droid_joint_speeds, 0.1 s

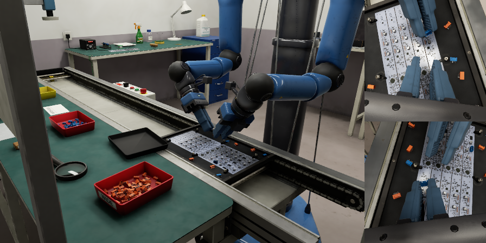R joints 3 -13 109 43 -90 75, 381 -81 829, 12 67 -73, 95 13 28, 11. L joints -16 2 98 36 -95 74, 406 -15 831, -12 -58 -81, -81 52 -26, 19. Torso joints 692. Base. Camera 1154 443 1215, -72 -59 -37, -64 77 0

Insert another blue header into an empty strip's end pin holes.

[0.14, 0.04, -0.21, 0.33, 0.04, 0.70, 1.00, -0.11, -0.07, 0.02, 0.10, 0.15, 1.18, 0.80, 0.000, 0.000, 0.000, 0.00]
